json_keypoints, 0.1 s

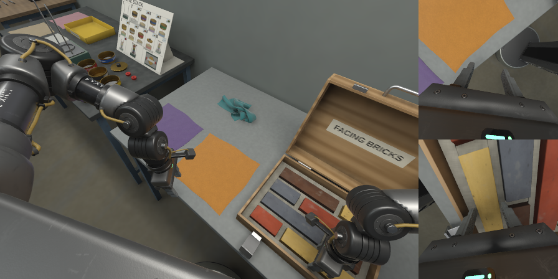R 300 -253 44, 0 0 -100, 91 -42 0, 56. L 362 210 119, 3 -19 -98, -97 -25 2, 60. Base. Head 17 52. Camera 123 22 707, 59 18 -78, 30 -96 0
{"right": {"points": [300.6, -253.0, 163.9, 266.2, -237.3, 43.9, 334.8, -269.2, 43.9]}, "left": {"points": [357.6, 232.2, 236.7, 322.7, 199.9, 119.4, 400.4, 219.8, 118.2]}, "base": [0.0, 0.0, 0.000], "head": [0.301, 0.899]}

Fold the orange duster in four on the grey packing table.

{"right": {"points": [304.9, -249.7, 200.7, 270.3, -234.0, 80.7, 338.9, -266.2, 80.7]}, "left": {"points": [357.5, 232.4, 236.7, 322.6, 200.0, 119.5, 400.3, 219.9, 118.3]}, "head": [0.299, 0.900]}
